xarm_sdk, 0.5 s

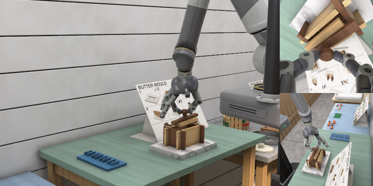R 467 53 181, 29 -26 -92, 58 81 -5, 23, tips 0 -24 175, 30 99 175, 0 22 177, -30 94 176. Base. Camera -771 1083 533, 83 -53 -17, -54 -84 0
arm.set_servo_cartesian([467.4, 53.1, 180.9, -177.0, 22.8, 145.7])
arm.set_gripper_position(126)
arm.move_thumb(0.0, -24.0, 174.7)
arm.move_index(30.3, 98.7, 175.3)
arm.move_middle(0.0, 21.8, 176.7)
arm.move_ring(-30.3, 94.3, 176.1)
base.move(0.0, 0.0, 0.0)

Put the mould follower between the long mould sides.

arm.set_servo_cartesian([468.1, 53.3, 175.1, -178.3, 23.3, 146.1])
arm.set_gripper_position(45)
arm.move_thumb(0.0, 3.8, 161.7)
arm.move_index(30.3, 98.6, 175.3)
arm.move_middle(0.0, -20.2, 153.8)
arm.move_ring(-30.3, 94.1, 176.2)
base.move(-0.1, 0.0, 0.0)
